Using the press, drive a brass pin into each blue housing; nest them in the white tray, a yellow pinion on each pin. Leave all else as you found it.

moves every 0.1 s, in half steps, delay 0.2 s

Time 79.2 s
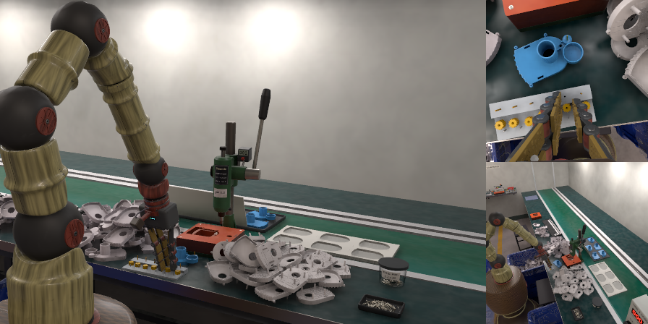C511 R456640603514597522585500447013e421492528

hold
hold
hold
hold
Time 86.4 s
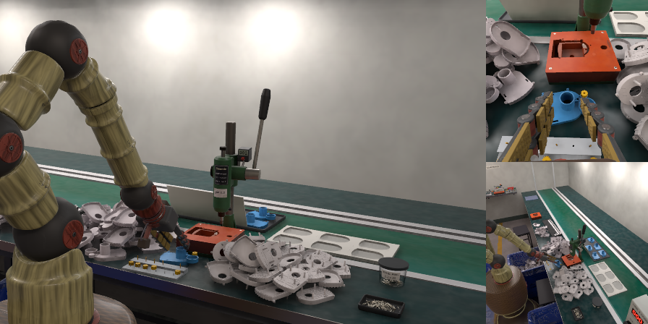C511 R461634621525568569594500467045e417503517

hold
R501500501
hold
R500498497500500500472
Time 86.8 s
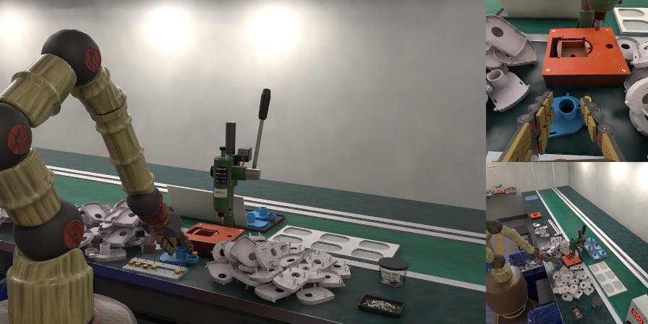C511 R462636624525567570594500467045e418505520

hold
hold
hold
R501496499
hold
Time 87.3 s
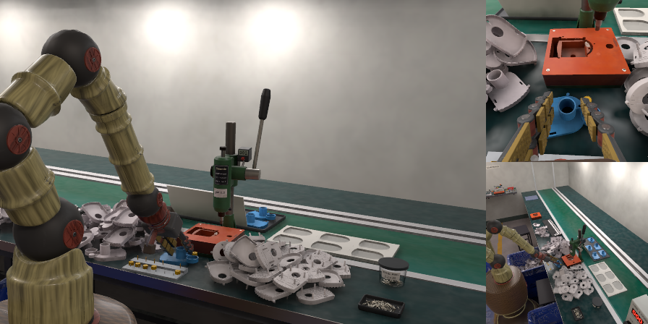C511 R462636624525567569594500467043e418505521

hold
hold
hold
hold
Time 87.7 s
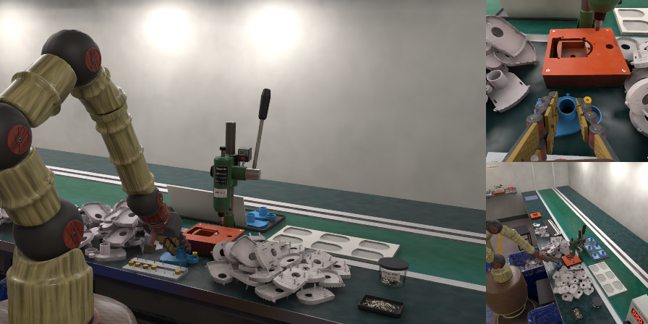C511 R462636624525567569594500467028e418505521

hold
hold
R500474497
R506448497
